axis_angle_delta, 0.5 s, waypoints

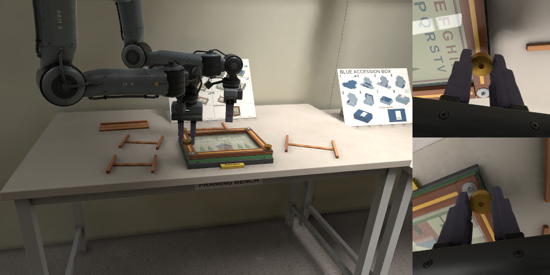R 278 -32 97, 0 0 -100, -100 -6 0, 26. L 419 218 96, 0 0 -100, 4 100 0, 24. Base. Camera 371 -981 485, -3 93 -37, 100 4 3

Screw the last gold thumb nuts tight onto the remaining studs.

right position: 0.2 0.5 0.0; rotation: 0.00 0.00 1.00 25.4; gripper: 0.0
left position: 3.5 1.3 0.0; rotation: 0.01 0.00 1.00 39.7; gripper: 0.0
base: 0.0 0.0 0.0
